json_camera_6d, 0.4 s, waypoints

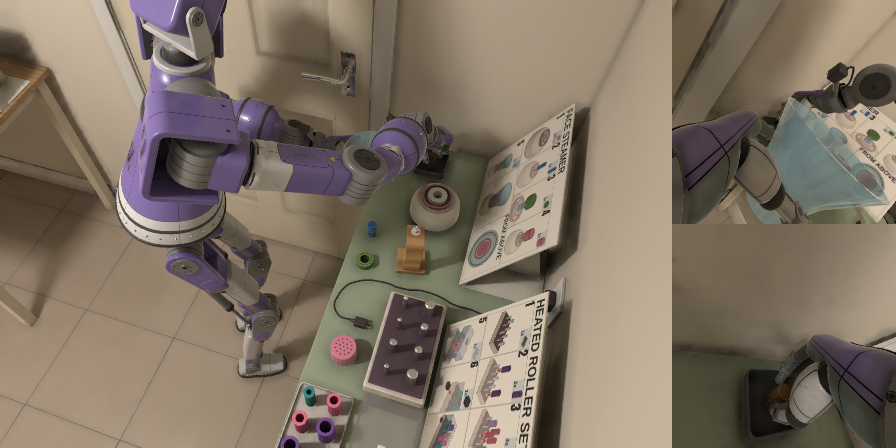R 266 -187 1473, 3 56 83, 78 -53 33, 25, tips 15 27 124, 24 67 125, 6 68 125, -11 42 58. L 85 -155 1434, 62 76 -20, -77 53 -35, 92, tips 14 9 124, 21 -102 126, 4 -95 126, -12 -95 121. Base. Camera 1156, -2 -57 -82
{"right": {"position": [0.266, -0.187, 1.473], "rotation": [-0.623, -0.637, 0.454, 0.782, -0.528, 0.331], "gripper": 0.025, "thumb": [0.015, 0.027, 0.124], "index": [0.024, 0.067, 0.125], "middle": [0.006, 0.068, 0.125], "ring": [-0.011, 0.042, 0.058]}, "left": {"position": [0.085, -0.155, 1.434], "rotation": [0.159, -0.372, -0.915, -0.770, 0.533, -0.350], "gripper": 0.092, "thumb": [0.014, 0.009, 0.124], "index": [0.021, -0.102, 0.126], "middle": [0.004, -0.095, 0.126], "ring": [-0.012, -0.095, 0.121]}, "base": [0.000, 0.000, 0.000]}

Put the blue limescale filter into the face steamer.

{"right": {"position": [0.255, -0.215, 1.411], "rotation": [-0.629, -0.635, 0.450, 0.778, -0.526, 0.345], "gripper": 0.032, "thumb": [0.015, 0.022, 0.124], "index": [0.024, 0.072, 0.125], "middle": [0.006, 0.072, 0.125], "ring": [-0.010, 0.041, 0.065]}, "left": {"position": [0.086, -0.155, 1.434], "rotation": [0.158, -0.373, -0.914, -0.766, 0.538, -0.352], "gripper": 0.077, "thumb": [0.017, -0.011, 0.127], "index": [0.021, -0.092, 0.127], "middle": [0.004, -0.092, 0.126], "ring": [-0.012, -0.095, 0.121]}, "base": [0.000, 0.000, 0.000]}
